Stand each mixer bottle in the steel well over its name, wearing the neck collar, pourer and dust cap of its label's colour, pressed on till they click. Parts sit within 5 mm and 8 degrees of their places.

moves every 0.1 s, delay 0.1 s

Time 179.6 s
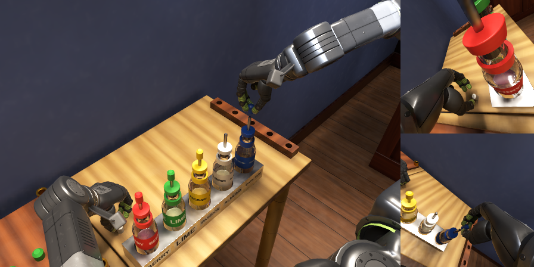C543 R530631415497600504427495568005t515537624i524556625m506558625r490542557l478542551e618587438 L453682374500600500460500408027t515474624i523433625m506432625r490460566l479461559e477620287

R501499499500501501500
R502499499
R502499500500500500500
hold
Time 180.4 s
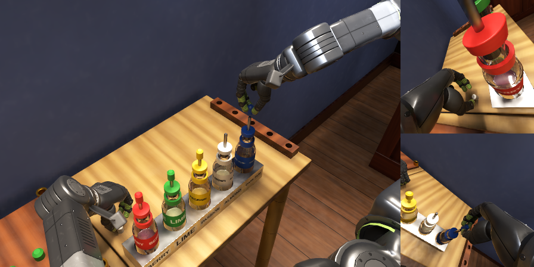C543 R530632415496600504427495569005t515537624i524556625m506558625r490542556l478542551e618587438 L453682374500600500460500408027t515474624i523433625m506432625r490460566l479461559e477620286

R502501499500500501500 L501504500
R502501499 L501504500
R502502499500500501500 L501504500
R502502500499500501500 L501504500
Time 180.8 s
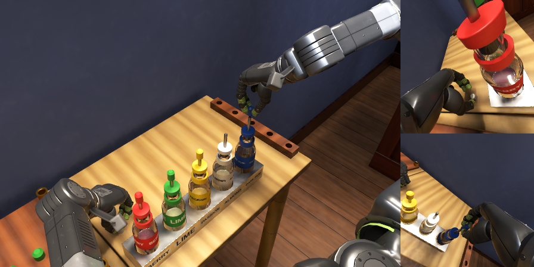C543 R530633415495600504427494569005t515537624i524556625m506558625r490542556l478542551e619587439 L453685373500600500460500408027t515474624i523433625m506432625r490460566l479461559e476621287

R502501500 L501504500e499497502
R501501500500500501500 L501504500
R501502500 L501503500
R502503499 L502504499
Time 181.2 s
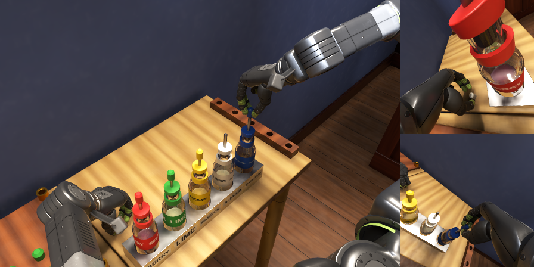C543 R530634415494600503427494569005t515537624i524556625m506558625r490542556l478542551e619588439 L452687374500600500460500408027t515474624i523433625m506432625r490460566l479461559e476620288

R502504499 L502503500
R502504500 L501503500
R501504500 L501504500
R501505500 L501504499
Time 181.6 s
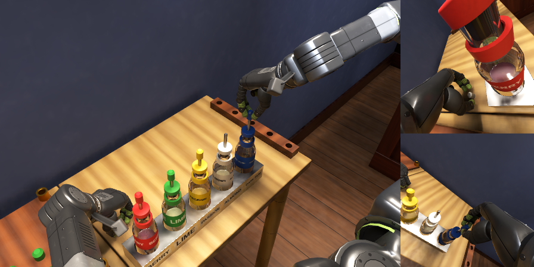C543 R530636415494600503427494569005t515537624i524556625m506558625r490542556l478542551e619589440 L452689374500600500460500408027t515474624i523433625m506432625r490460566l479461559e476621288

R502505499 L502502500
R502504500
R502504500
R501504500
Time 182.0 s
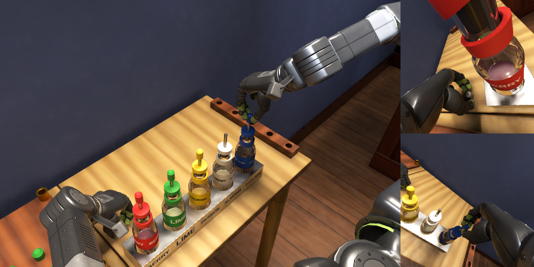C543 R530638415494600503427494569005t515537624i524556625m506558625r490542556l478542551e618590440 L453690374500600500460500408027t515474624i523433625m506432625r490460566l479461559e476621288

R501504500
R501506500t502512496i498493498m500493497r500501500
R501499500500500500500t502514495i498493497m500493496
Rt502516494i498492497m499492496
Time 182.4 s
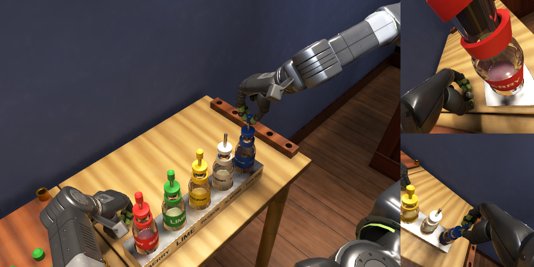C543 R530639415494600503428493569005t515536624i524556625m507557625r490543556l478542551e618590440 L453690373500600500460500408027t515474624i523433625m506432625r490460566l479461559e476621288

R501499500
hold
Rt503515495
hold
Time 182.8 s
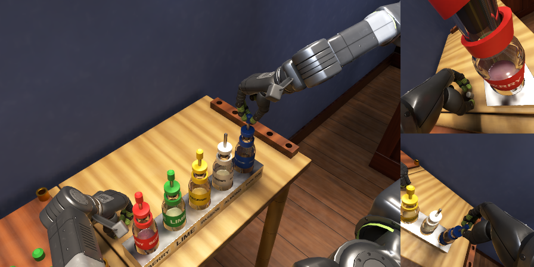C543 R530638415494600503427493568004t515537624i524556625m505557624r490543556l478542551e618590440 L453690374500600500460500408027t515474624i523433625m506432625r490460566l479461559e476621288

Rt502514495
Rt501507498i499496499m500496499 Lt500495500i500504500m500505500
R502498500t499500500i500501500m500501500 L501500500
Rt500499500 Li500504500m500505500
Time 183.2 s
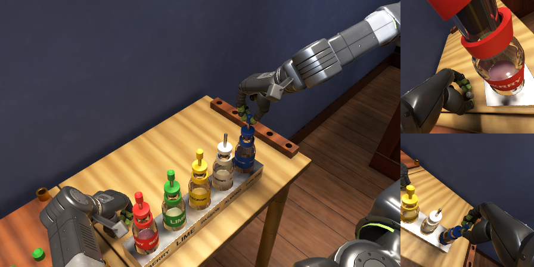C543 R530638415494600503427494569006t514536624i524556625m505558625r490543556l478542551e618590440 L453690374500600500460500408020t515471624i523435625m506436625r490460566l479461559e476621288

Rt500499500i500502500m500502500 Lt500496500i500505500m500505500
R501493500t500498500i500502500m500502500 Lm500505500
R501484500t500497500i500503500m500503500 Lt500496500i500505500m500505500
R507477501500500499500t501491500i500509500m500508500r500500503l500499501 Lt500496500i500505500m500505500
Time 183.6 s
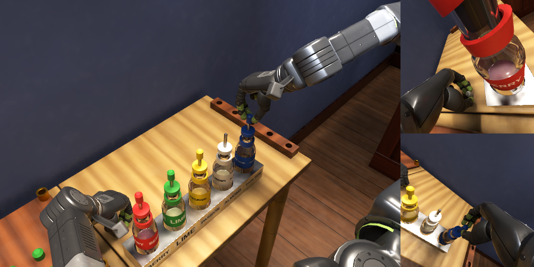C543 R530636415494600503427494569012t514533624i524559625m506561625r490543556l478542551e619589440 L452690374500600500460500408011t515467624i523441625m506441625r490460566l479461559e476621288

R515477503499500499500r500499504l501498505 Lt500496500i500505500m500505500
R527480507499500498500m501505500r500496505l500499504 L502490499t500499500i500501500m500501500
R538486511498500497500t500498500r500498505l501499506 L502478500t501492497i499503498m500503498r500500499
R543490512498500497500i499501500r500500504 L505462501t502485494i499505497m500505496r500500497l501500497
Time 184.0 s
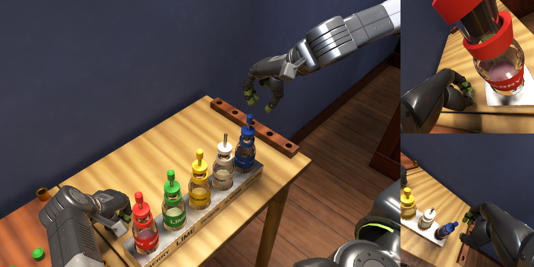C543 R540628417497600502427497569027t515526624i524567625m506568625r490540562l478540555e628586442 L453686374500600500460500408009t515467625i524443626m506443626r490460566l479461559e476621287

R542495512499500497500r500501503l501499504 L508450503t502482494i498508497m499508496
R533500508499500498500r500500502l500500502 L513444505501500500500t501485495r500500497
R521506505499500498500r500500502l500500501 L518445507i498509497r500500497l501500498e503489497
R510507503r500499501 L524449510l500500498e501488500
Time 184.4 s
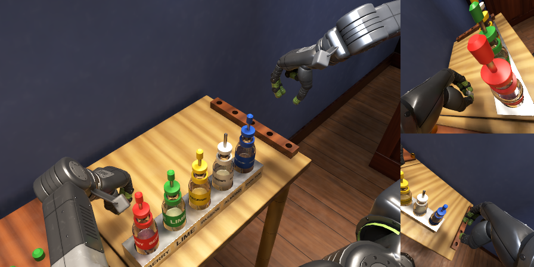C543 R554628421500600500427500569027t515525624i523568625m506568625r490541565l479539559e640588445 L457665376500600501460501408005t516463624i523442625m505445625r490460562l479461556e477617285

R504504501 L530452513500500499500t499486495r500500497l500500498e501487502
Rr500500501 L536457516501500499500r500500497l500500498e500487505
L541461518e500487506
L545466519r500499497l500499498e499487510
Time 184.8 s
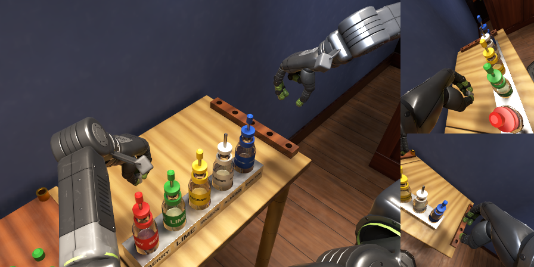C543 R554629421500600500427501569027t515525624i523568625m506568625r490540566l479539559e641588445 L471647382501600502461502408005t516463624i523442625m505445625r490460559l479461553e477611286

L547469520501500499500e499486513
L548472520e500483513
R501499500 L548473520r500499499l500499499
L549473521501500500500
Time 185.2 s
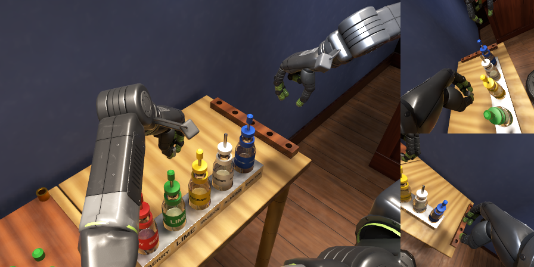C543 R554629421501600500427501569027t515525624i523568625m506568625r490541566l479539559e640589445 L490636390501600503461503408005t516463624i523442625m505445625r490459557l478459552e477605292

L550474521
L548480521501500499500t498487495r500498499l500499499
L545489519e503482522
L534500514e503486516
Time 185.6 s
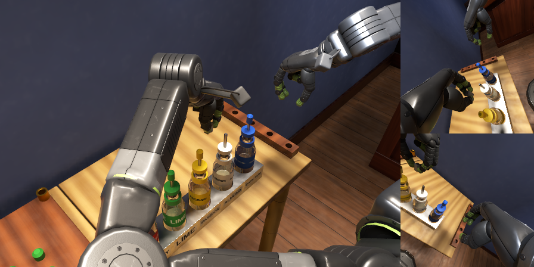C543 R554629421500600500427501569027t515525624i523568625m506568625r490541566l479539559e640589445 L510628398502600504461504408005t515464624i523443625m505445625r490457556l478458551e478596302

L520509507501500500500
L508511503
L503506500
L501501500
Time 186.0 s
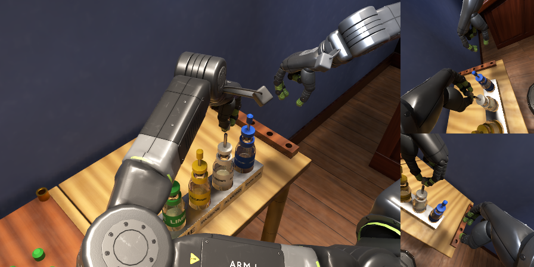C543 R554629421500600500427501569027t515525624i523568625m506568625r490541566l479539559e640588445 L515631400502600504461505408005t515464623i523443625m505445625r490457556l478458550e479595305

hold
hold
hold
L501500499
L501502499
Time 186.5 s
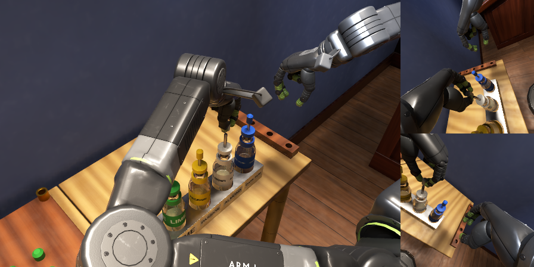C543 R554629421500600500427501569027t515525624i523568625m506568625r490541566l479539559e640588445 L515632401502600504461505408005t515464623i523443625m505445625r490457556l478458550e478595304

L501504499
L502504499
L502504499
L501504499
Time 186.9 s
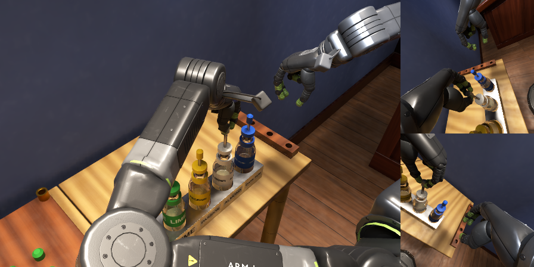C543 R554629421500600500427501569027t515525624i523568625m506568625r490541566l479539559e640588445 L515634400502600505461505408005t515464623i523443625m505445625r490457556l478458550e478596304

L501505499
L501505499
L501504500
L501504500
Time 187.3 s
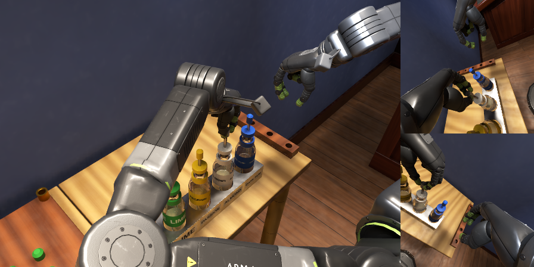C543 R554629421500600500427501569027t515525624i523568625m506568625r490541566l479539559e640588445 L515636400502600504461505408005t515464623i523443625m505445625r490457556l478458550e478597304

L502504500
L502504499
L502504499
L501504500
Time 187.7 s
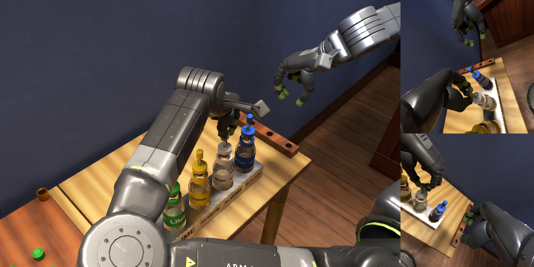C543 R554629421500600500427501569027t515525624i523568625m506568625r490541566l479539559e640588445 L515638400502600504461505408005t515464623i523443625m505445625r490457556l478458550e478598304

L501504500
L501505500
L502506500
L501499500
